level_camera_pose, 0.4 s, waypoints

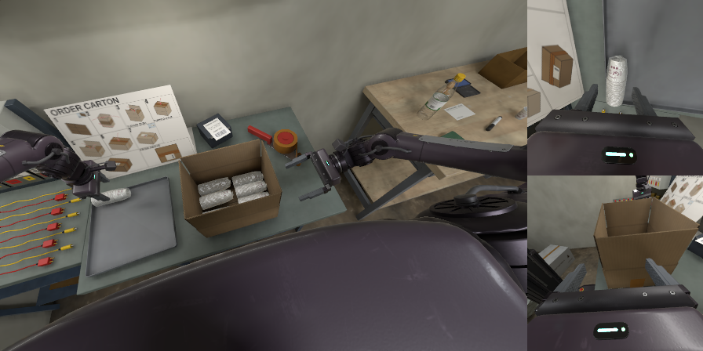R 100 524 280, -90 34 -27, -29 0 96, 110. L -572 619 296, -18 98 10, 28 15 -95, 62. Base. Head -17 60. Camera 714, 0 87 50, 100 0 0
R525631320410534473471500596110 L357655324482598510528515405062 B500500500 E500500

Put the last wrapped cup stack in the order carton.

L357670326482598510531515406059
